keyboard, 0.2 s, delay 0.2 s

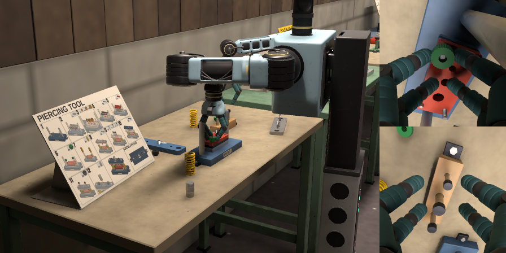R 156 546 2107, 0 100 0, 97 0 -26, 38, tips 19 -27 131, 19 27 131, -19 27 131, -19 -27 131. L 79 582 1739, 0 100 -1, -98 0 22, 20, tips 19 18 130, 19 -18 131, -19 -12 129, -19 13 129. Base. Camera 665, 0 30 95, 100 1 0

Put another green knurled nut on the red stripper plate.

L> d4 s6 e23 x16 thumb 0 1 1 index 0 -2 1 middle 0 -2 2 ring 0 2 2
